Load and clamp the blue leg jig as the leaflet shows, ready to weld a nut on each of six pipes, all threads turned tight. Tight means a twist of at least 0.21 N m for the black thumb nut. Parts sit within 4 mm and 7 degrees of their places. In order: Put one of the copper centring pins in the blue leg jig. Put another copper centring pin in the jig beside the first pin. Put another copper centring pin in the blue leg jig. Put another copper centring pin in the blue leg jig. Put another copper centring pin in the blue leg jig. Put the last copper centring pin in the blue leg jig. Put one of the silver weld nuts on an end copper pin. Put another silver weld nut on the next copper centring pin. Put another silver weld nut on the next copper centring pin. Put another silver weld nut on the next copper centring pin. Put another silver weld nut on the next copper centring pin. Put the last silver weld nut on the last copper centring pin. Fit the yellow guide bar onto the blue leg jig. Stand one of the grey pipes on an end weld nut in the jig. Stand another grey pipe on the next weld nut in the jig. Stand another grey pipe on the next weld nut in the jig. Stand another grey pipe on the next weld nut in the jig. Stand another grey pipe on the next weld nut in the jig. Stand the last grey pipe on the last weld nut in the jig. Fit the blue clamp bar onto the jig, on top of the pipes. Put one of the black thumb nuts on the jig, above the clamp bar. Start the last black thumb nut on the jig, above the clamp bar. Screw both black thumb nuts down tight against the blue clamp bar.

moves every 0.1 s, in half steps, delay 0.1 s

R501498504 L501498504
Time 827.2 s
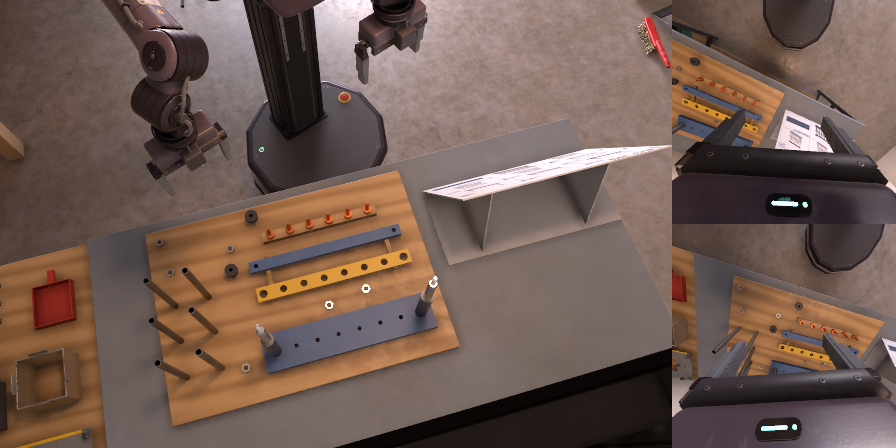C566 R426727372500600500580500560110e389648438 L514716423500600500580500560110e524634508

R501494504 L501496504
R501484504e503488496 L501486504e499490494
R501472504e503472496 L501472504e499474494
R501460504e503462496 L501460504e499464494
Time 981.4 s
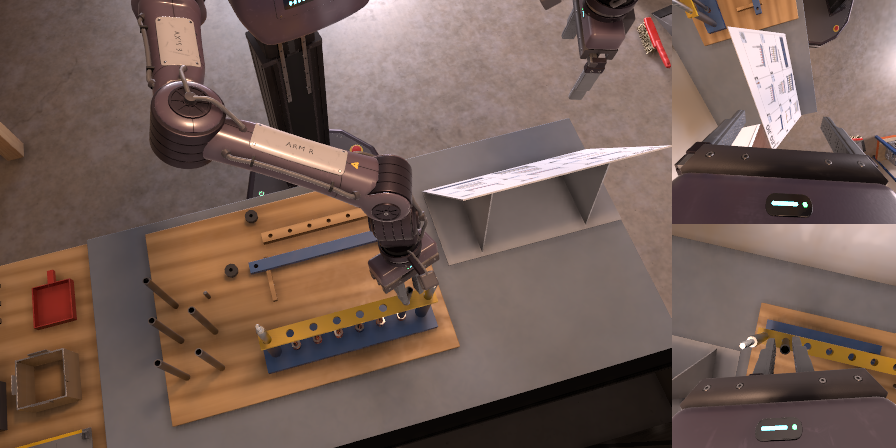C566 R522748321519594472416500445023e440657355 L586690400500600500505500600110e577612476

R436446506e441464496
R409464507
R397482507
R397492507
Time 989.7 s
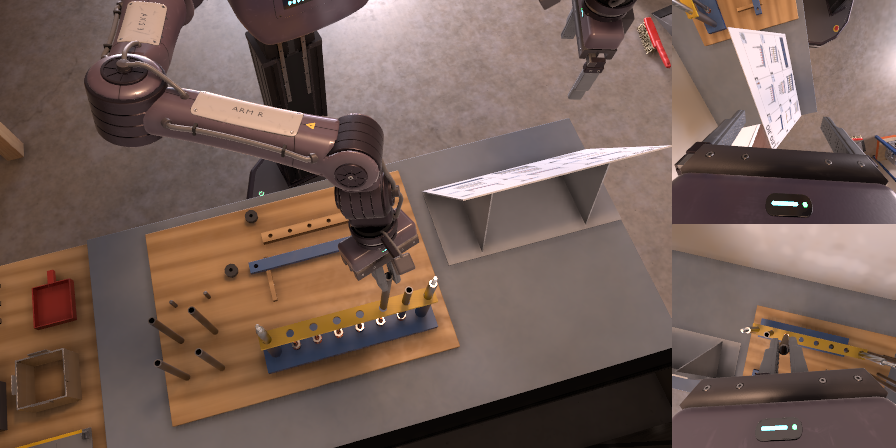C566 R511722318519594472416500445013e427644355 L585689400500600500505500600110e578611476

hold
hold
hold
R493500502
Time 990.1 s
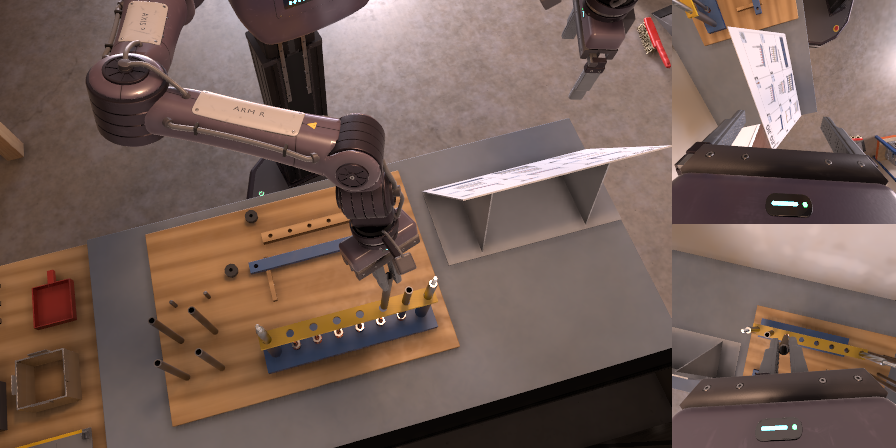C566 R512722318519594472416500445013e427644355 L586690400500600500505500600110e578611476

hold
R494498500
hold
hold
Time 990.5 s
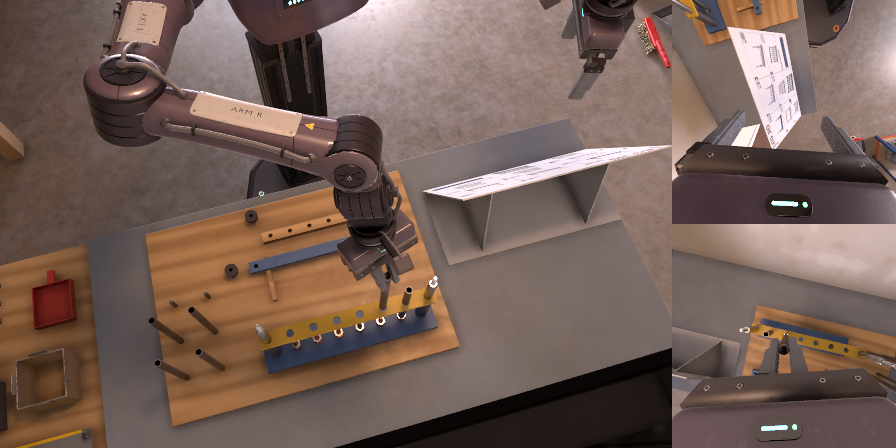C566 R511722318519594472416500445013e427644355 L586689400500600500505500600110e578611476

hold
R499500502
R499502502
R498504501
R498504501
R498504501
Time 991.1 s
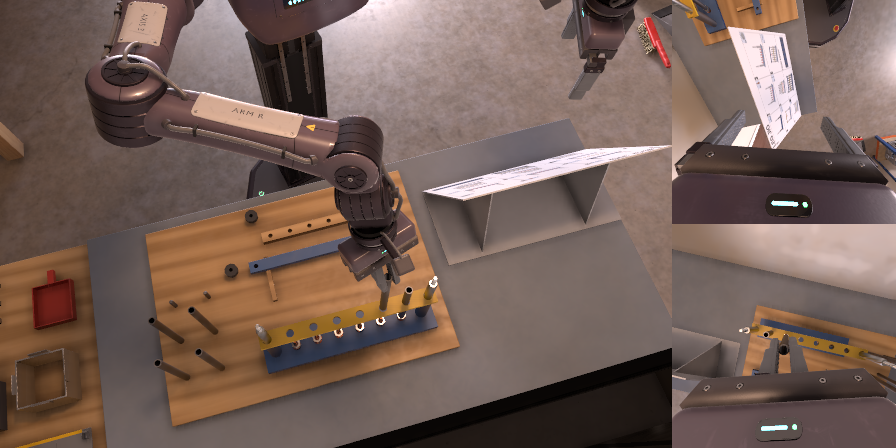C566 R511723318519594472416500445013e427645355 L586690400500600500505500600110e578611476

R498504501
R498506501
R498508501
hold
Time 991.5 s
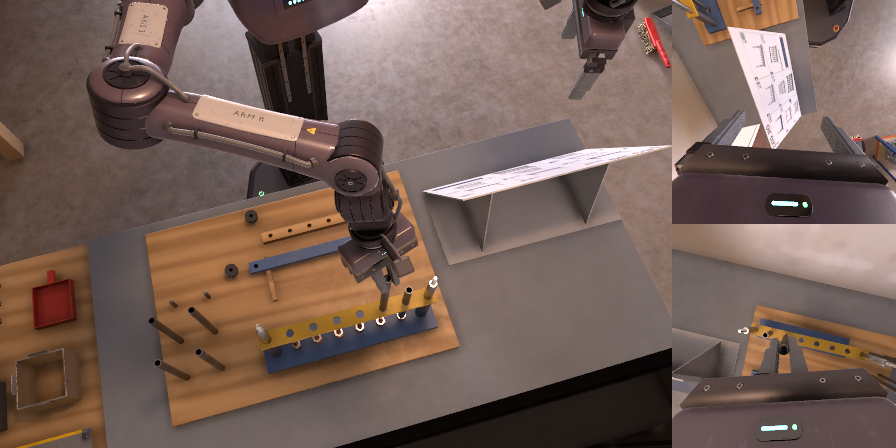C566 R511725318519594472416500445013e427646355 L586690400500600500505500600110e578611476

R497500503
hold
hold
R498510501
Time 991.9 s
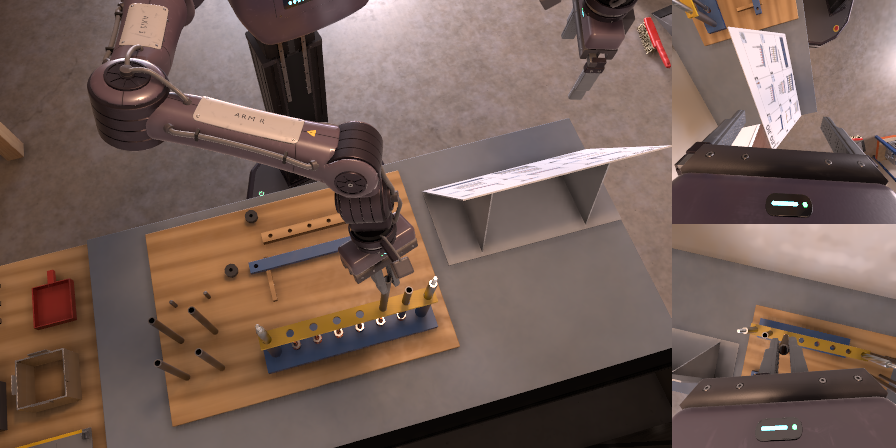C566 R511726318519594472416500445013e427646355 L586690400500600500505500600110e578611476

R498526501
R498546501
R498558501
R497564503
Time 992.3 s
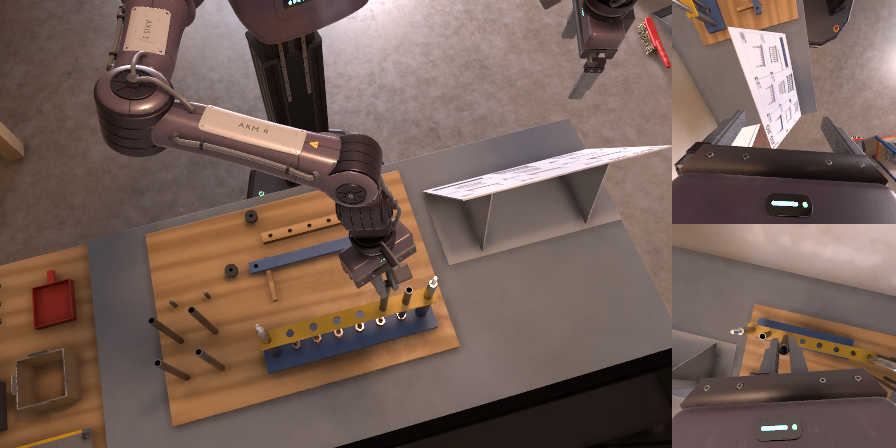C566 R511735318519594472416500445013e428651354 L586690400500600500505500600110e578611476

R498560501
R498548501
R497534503
R497524503
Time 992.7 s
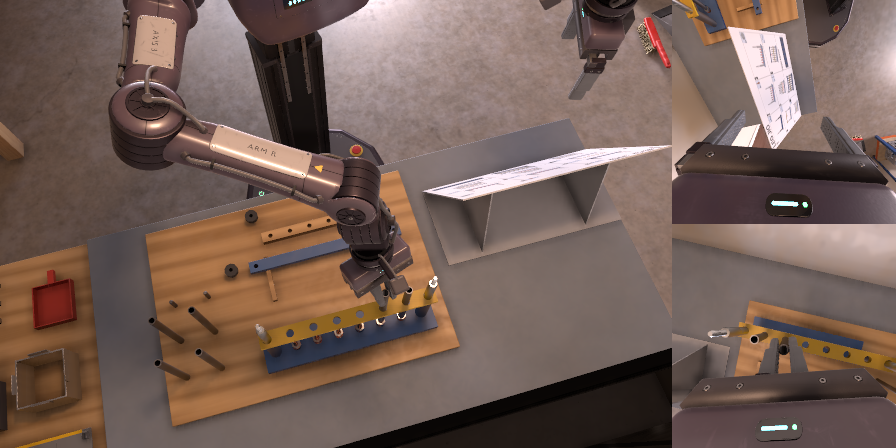C566 R511747318519594472416500445013e429657353 L586690400500600500505500600110e578611476

R498520501
R498518501
R498512501e510502501
R498504501
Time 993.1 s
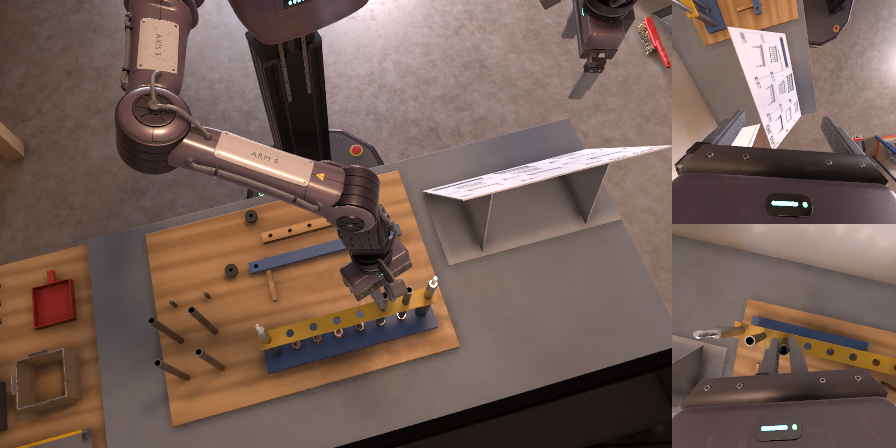C566 R511751318519594472416500445013e430659353 L586689400500600500505500600110e578611476

R498502501500500500510
hold
hold
hold
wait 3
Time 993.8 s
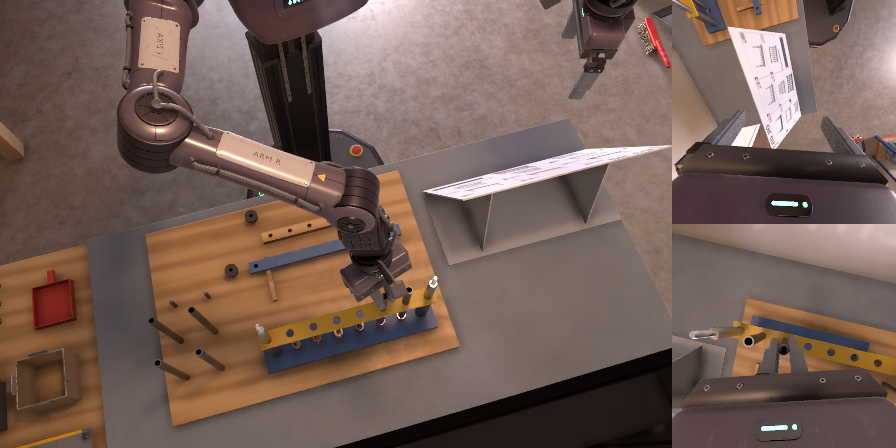C566 R511752318519594472416500445013e431658353 L586690400500600500505500600110e578611476

hold
hold
hold
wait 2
R497486503
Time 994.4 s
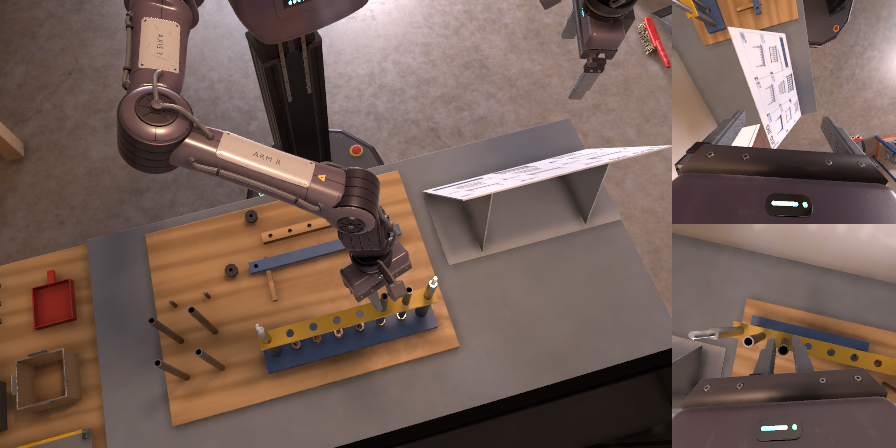C566 R511752318519594472416500445023e431658353 L586689400500600500505500600110e578611476

R495470505498500499507
R483454510
R463448521
R437466533
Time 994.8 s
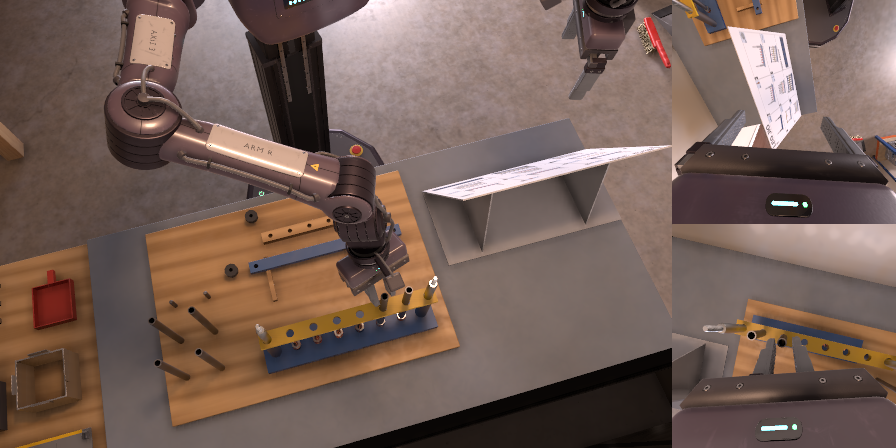C566 R508743320519594471416500445024e425654353 L586690400500600500505500600110e578611476

R413492537
R400504525
R398504510
R400506496e413504524
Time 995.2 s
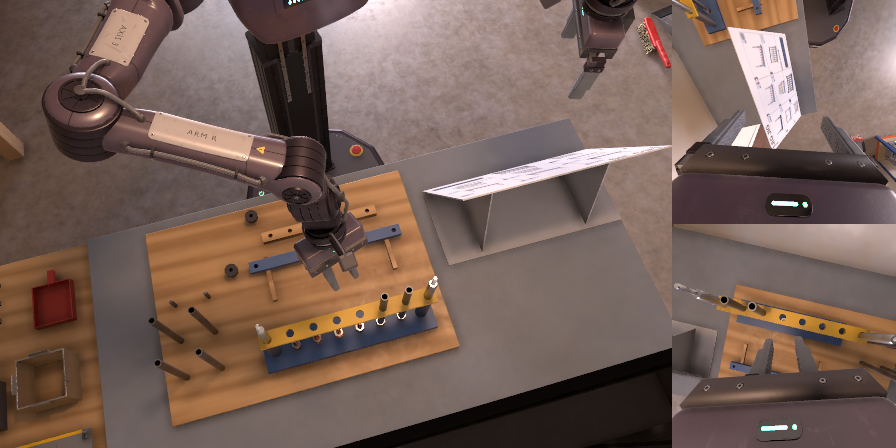C566 R487742325519594471416500445030e404654356 L585689400500600500505500600110e578611475

R400508487e417504529
R398506485
R398506485
R398504485
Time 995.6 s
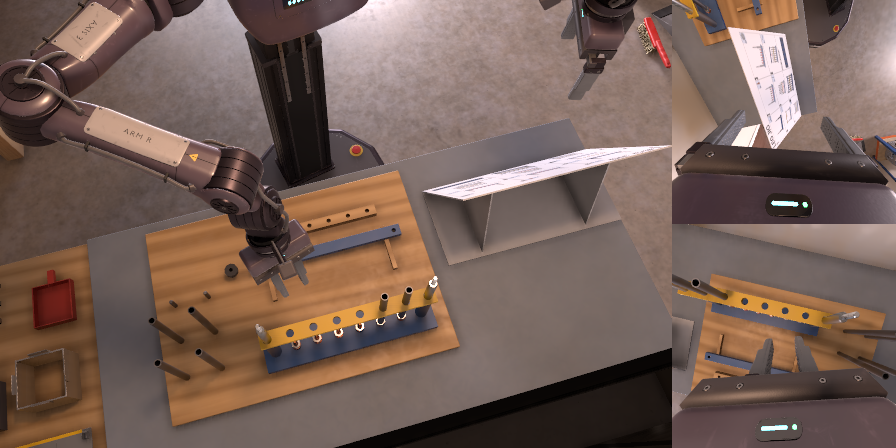C566 R465744322519594471416500445030e384656365 L586689400500600500505500600110e578612475

R400504485
R400506485
R400506485
R401506484
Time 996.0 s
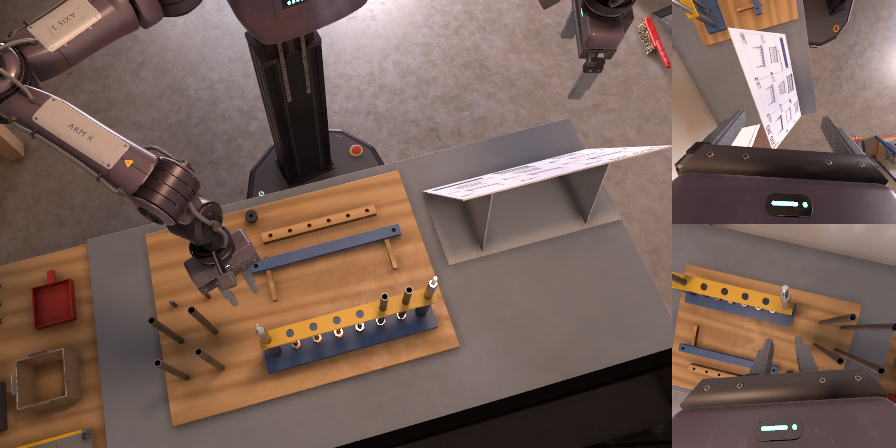C566 R445745319519594471416500445030e372660374 L585689400500600500505500600110e578612475

R403506484
R414512487
R430520491
R460526495
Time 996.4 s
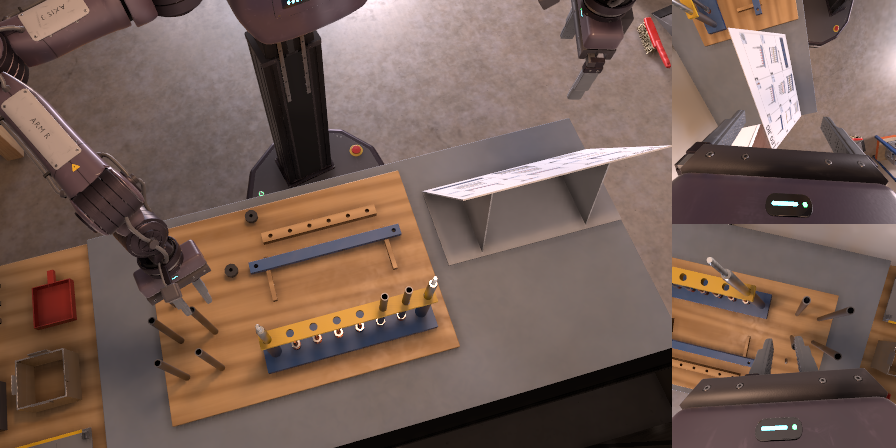C566 R423749315519594471417500445030e360665388 L585689400500600500505500600110e578612475

R488524499
R501514502
hold
hold
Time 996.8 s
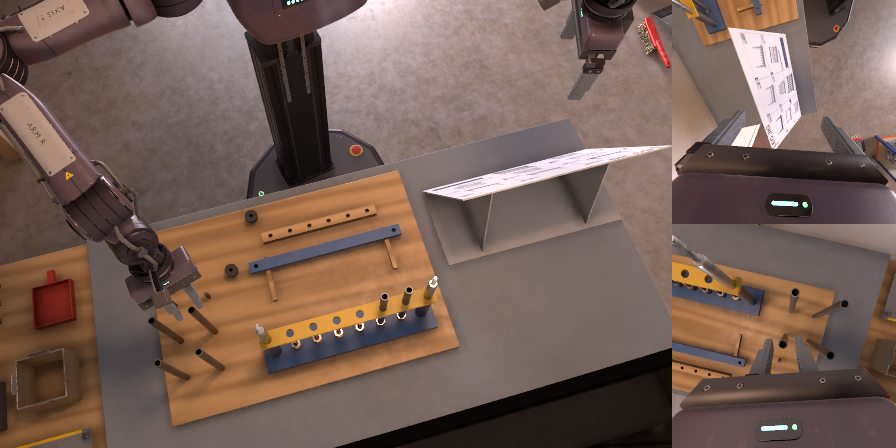C566 R421752314519594471416500445030e360665388 L585690400500600500505500600110e578611475

hold
hold
hold
hold
R504498501
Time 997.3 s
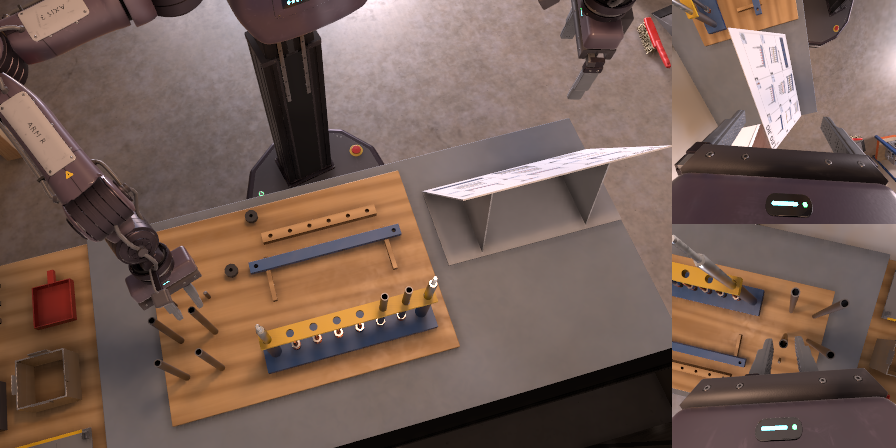C566 R421752315519594471416500445030e360665388 L585689400500600500505500600110e578611475

hold
hold
hold
R501510504500500500493
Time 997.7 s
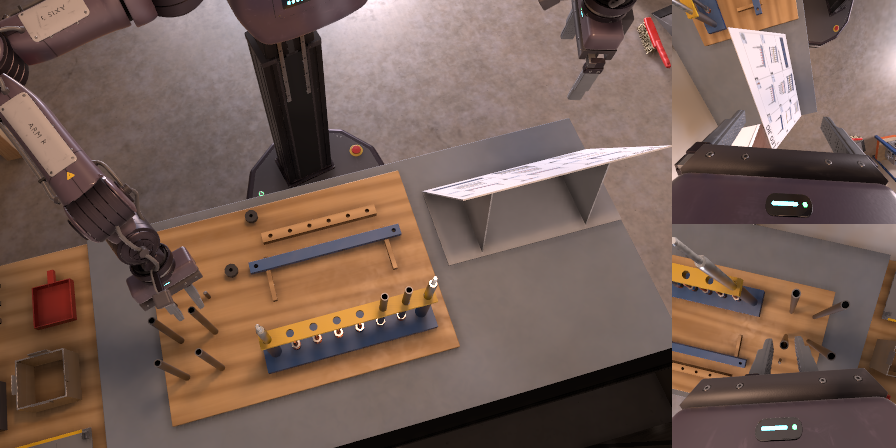C566 R422752314519594471416500445030e361665388 L585689400500600500505500600110e578611475

R501522504
R501530502
R502530501
R501522502
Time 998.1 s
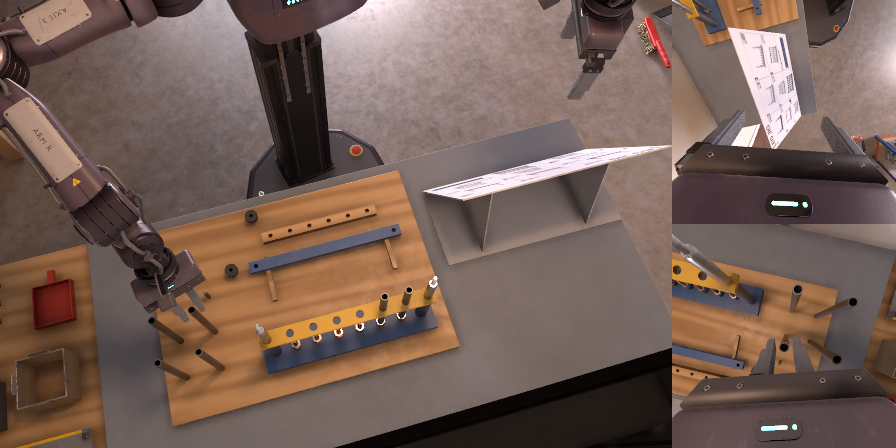C566 R422759314519594471416500445023e362665386 L585689400500600500505500600110e578611475

R501510504
R499502504
hold
hold
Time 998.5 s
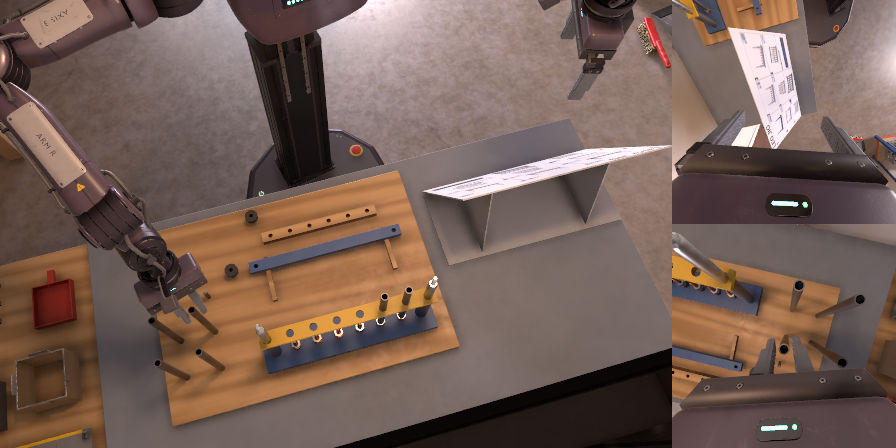C566 R422760314519594471416500445023e362665385 L585689400500600500505500600110e578611475

R501498502500500500477
hold
hold
hold
hold
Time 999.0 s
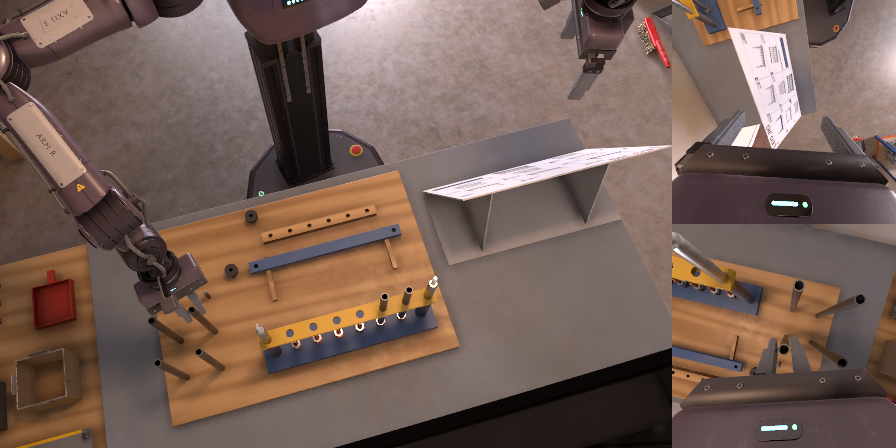C566 R422760314519594471416500445014e362665385 L585689400500600500505500600110e578611475

hold
hold
hold
R501486504
R501468504
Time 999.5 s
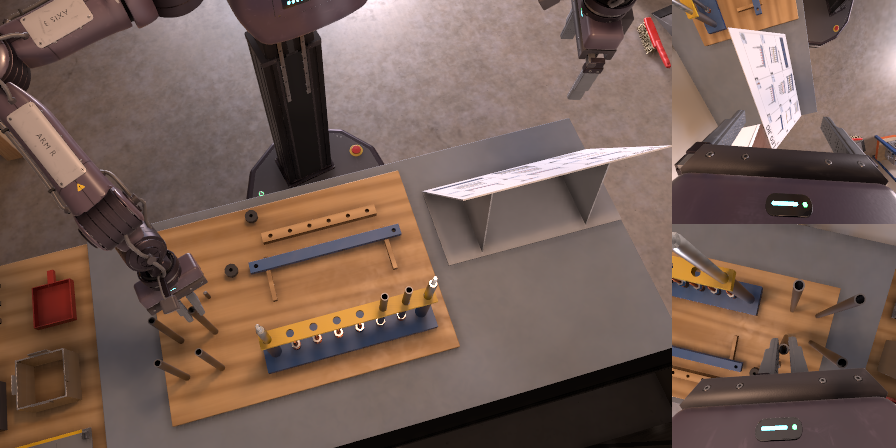C566 R422760315519594471416500445013e362665386 L585689400500600500505500600110e578611475

R501442502
R505422503
R528418512
R555426517
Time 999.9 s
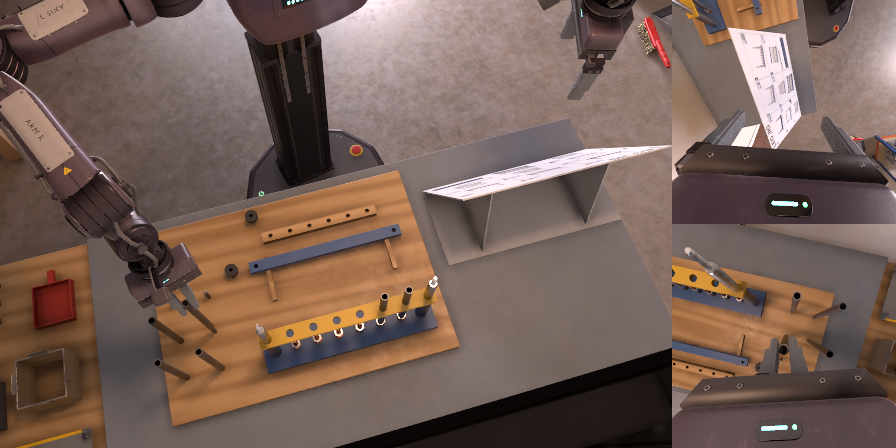C566 R424745315519594471416500445013e360665388 L585689400500600500505500600110e578611475

R577444521
R590460526
R597464526e548472445
R595464524e555466442
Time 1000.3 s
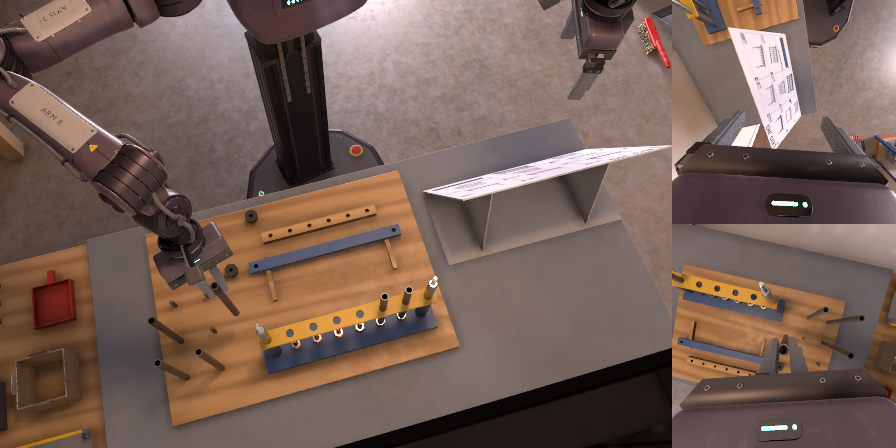C566 R443735320519594471416500445013e368660378 L585690400500600500505500600110e577612475

R595464517e563464443
R594466511
R596466503
R596468497
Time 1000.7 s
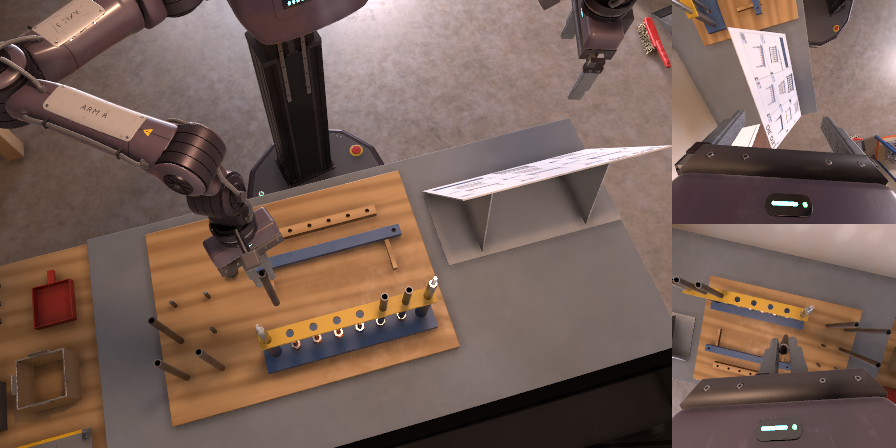C566 R465727322519594471416500445013e383653366 L585689400500600500505500600110e577612475

R596468491
R595468486
R595468484
R590472483e595476478
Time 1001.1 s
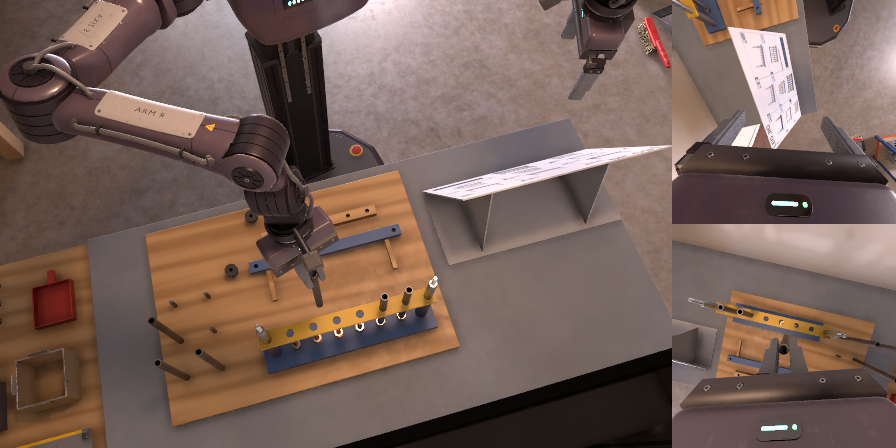C566 R484722319519594472416500445013e398648359 L586689400500600500505500600110e577612475

R579482484
R561496488
R533510494
R508516500
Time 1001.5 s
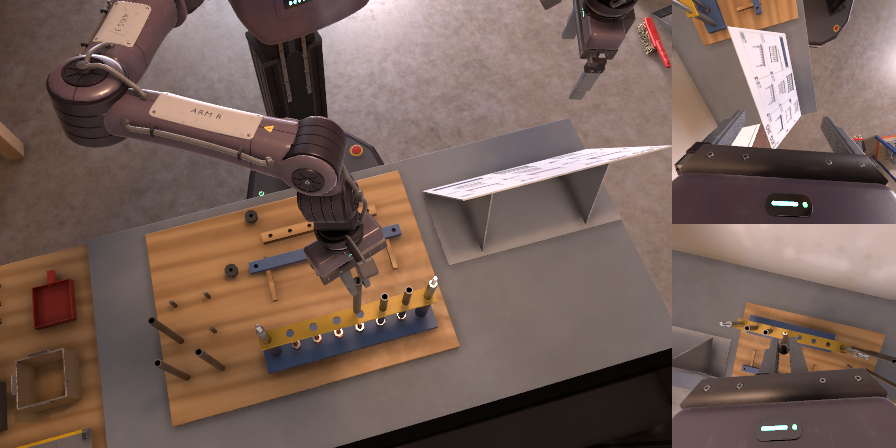C566 R500720315518594471416500445013e417645355 L586690400500600500505500600110e578612476

R495512503
R493504502
hold
hold
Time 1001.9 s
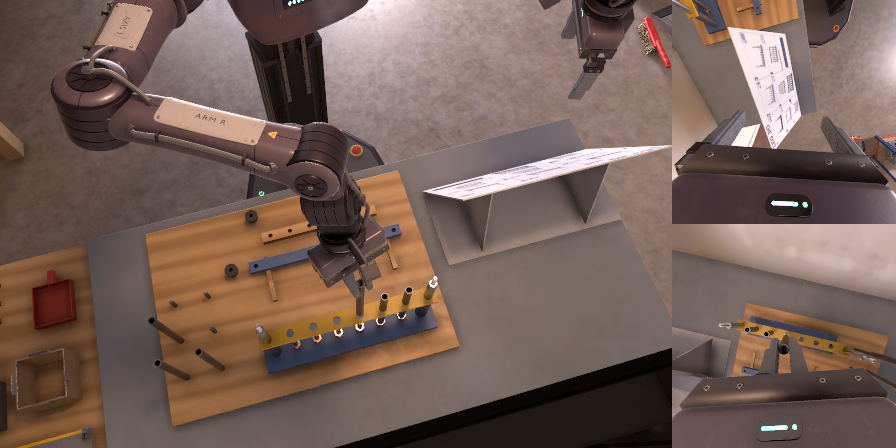C566 R500722315519594471416500445013e416646355 L585689400500600500505500600110e578612476

hold
R499500502
R500502500
R498502499
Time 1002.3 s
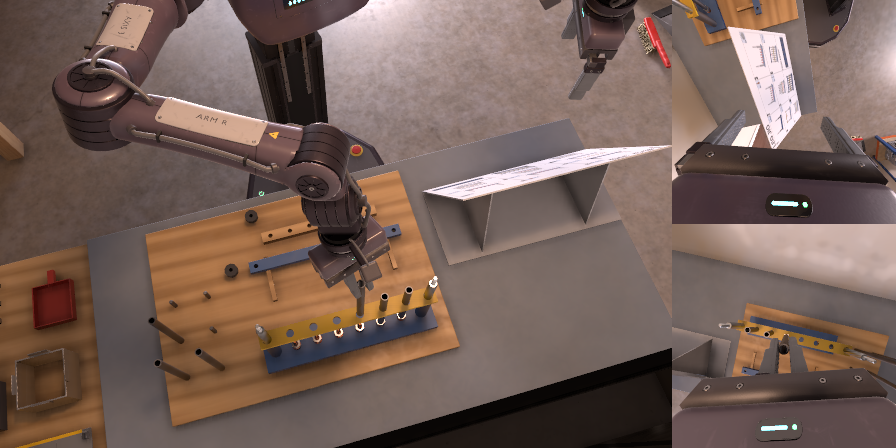C566 R500723315519594471416500445013e417647355 L586690400500600500505500600110e578612476

R498502501
R498504501
R497506503
R497506503
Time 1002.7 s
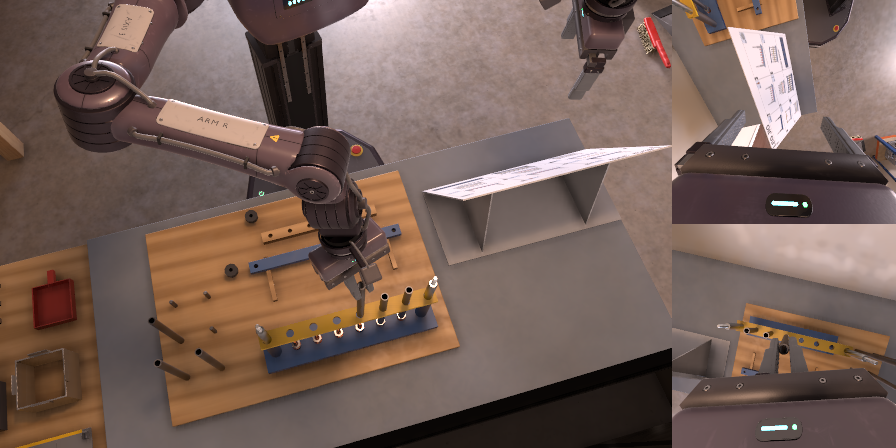C566 R500724315519594471416500445013e417647355 L586689400500600500505500600110e578612476

R498508501
R498506501
hold
hold
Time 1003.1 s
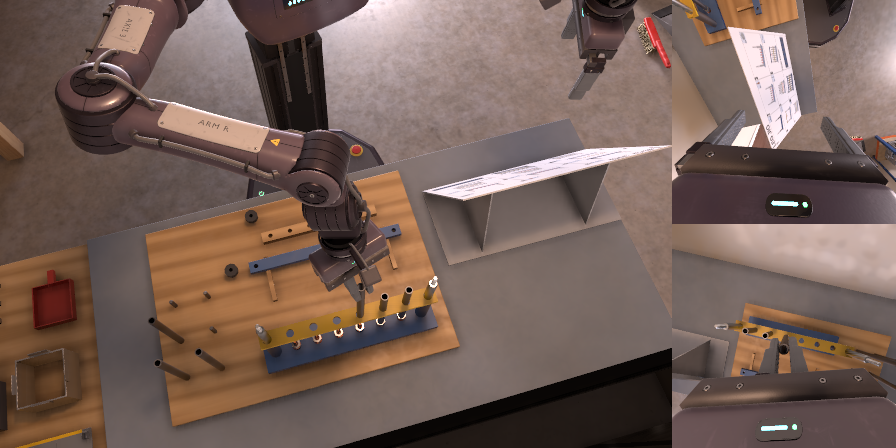C566 R500725315519594471416500445013e417648355 L586689400500600500505500600110e578612476

hold
hold
R497498503
R495500503
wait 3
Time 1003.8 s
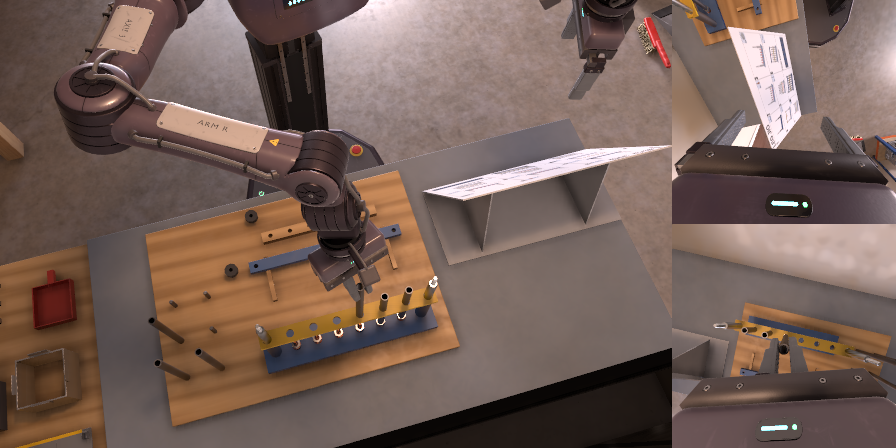C566 R500726315519594471416500445013e416648355 L586689400500600500505500600110e578612476

R499510502
R499526502
R498544501
R498558501
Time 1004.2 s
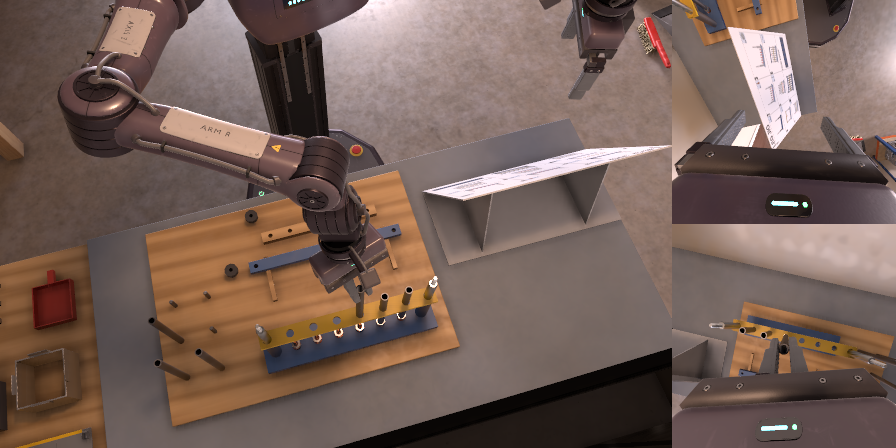C566 R500732315519594471416500445013e417651354 L586689400500600500505500600110e578612476

R497564503
R497560503
R498546501
R499532502
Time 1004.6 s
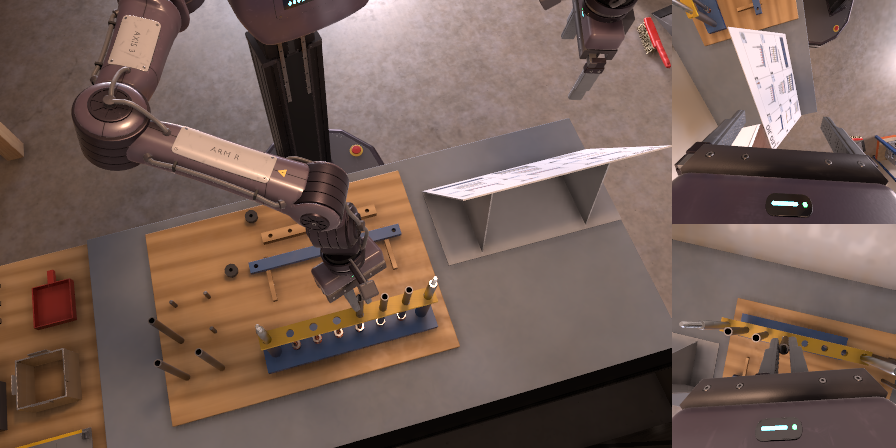C566 R500745315519594471416500445013e418657353 L586690400500600500505500600110e578612476

R499524504e511508499
R497522503
R498516501
R498512501
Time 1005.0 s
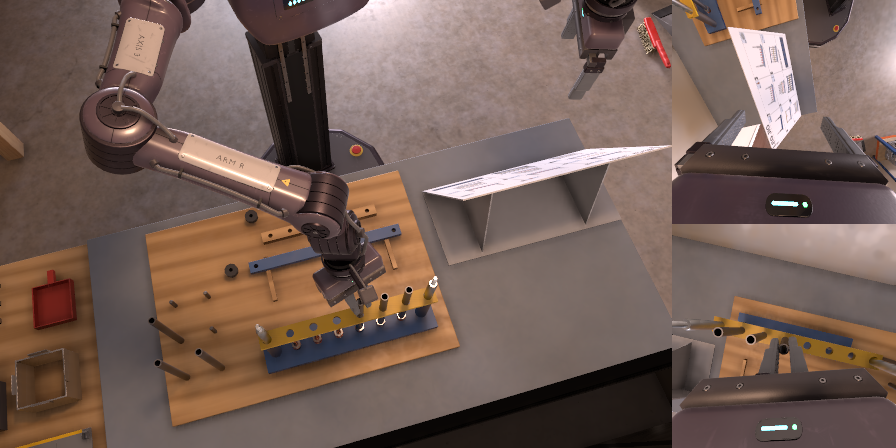C566 R500750315519594471416500445013e419659353 L586689400500600500505500600110e577612476

R498506501
R498502501500500500510
hold
hold
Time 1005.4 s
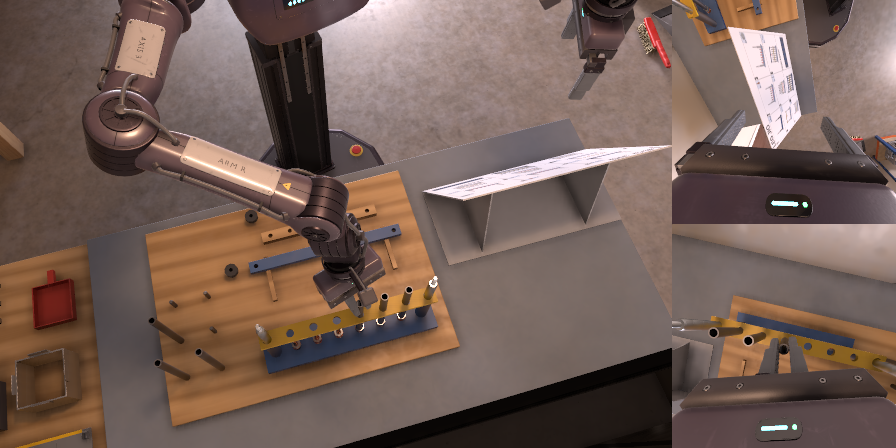C566 R500751315519594472416500445013e419659353 L586689400500600500505500600110e577612476

hold
hold
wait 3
R498484501
R495468505500500500507
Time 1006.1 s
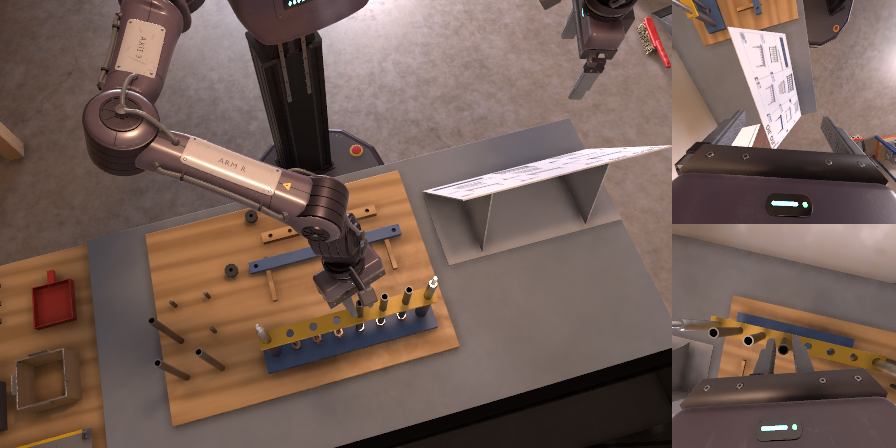C566 R500751315519594472416500445023e419659353 L586690400500600500505500600110e577612475

R480448511
R459436522
R431446531
R408468535
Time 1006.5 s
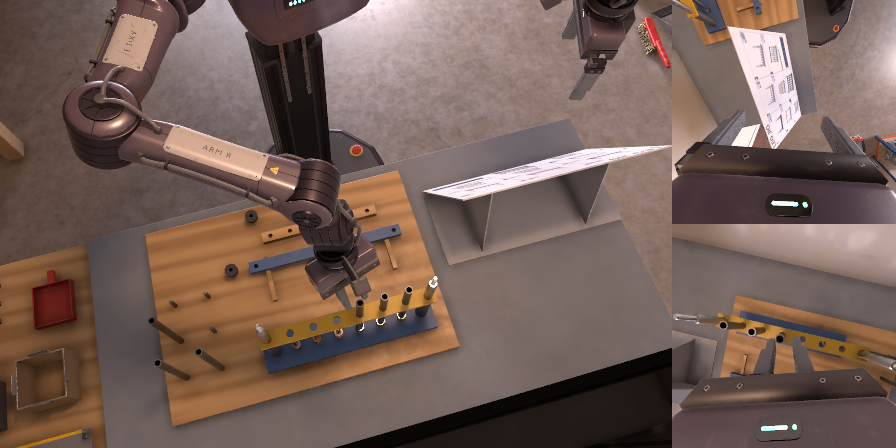C566 R494740318519594471416500445025e408654355 L586690400500600500505500600110e577612476

R396486524
R393500506e405504537
R390508493e414508541
R392514485
